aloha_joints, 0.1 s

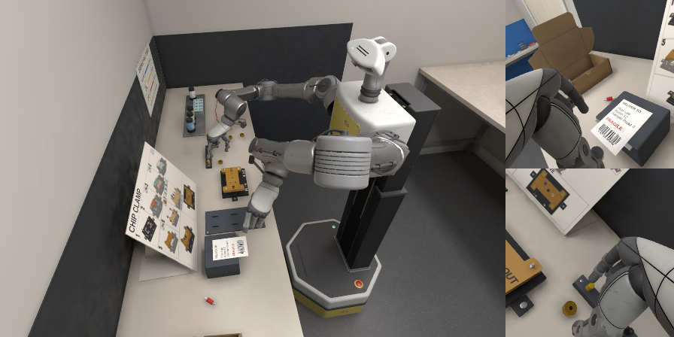R joints 43 58 -31 110 -123 76 -149, 601 -212 72, 0 0 -100, 95 31 0, 39, tips 12 12 134, 16 88 135, 7 47 80, -11 43 71. L joints 118 64 -116 129 -112 90 -24, 524 278 163, 31 2 -95, -40 -90 -16, 34, tips 14 -16 125, 16 -86 127, 7 -47 80, -11 -43 71. Torso joints 727. Base. Camera 571 818 891, -9 -73 -67, -99 14 -2
[2.060, 1.115, -2.023, 2.246, -1.955, 1.566, -0.416, 0.33, 0.014, -0.016, 0.125, 0.016, -0.086, 0.127, 0.007, -0.047, 0.080, -0.011, -0.043, 0.071, 0.759, 1.017, -0.544, 1.925, -2.152, 1.323, -2.608, 0.38, 0.012, 0.012, 0.134, 0.016, 0.088, 0.135, 0.007, 0.047, 0.080, -0.011, 0.043, 0.071, 0.727, 0.000, 0.000, 0.000]

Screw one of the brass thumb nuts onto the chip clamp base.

[2.060, 1.115, -2.023, 2.246, -1.955, 1.566, -0.416, 0.33, 0.013, -0.015, 0.125, 0.016, -0.085, 0.126, 0.007, -0.047, 0.080, -0.011, -0.043, 0.070, 0.759, 1.017, -0.544, 1.925, -2.152, 1.323, -2.608, 0.26, 0.013, 0.022, 0.134, 0.016, 0.080, 0.135, 0.007, 0.047, 0.080, -0.011, 0.043, 0.071, 0.727, 0.000, 0.000, 0.000]
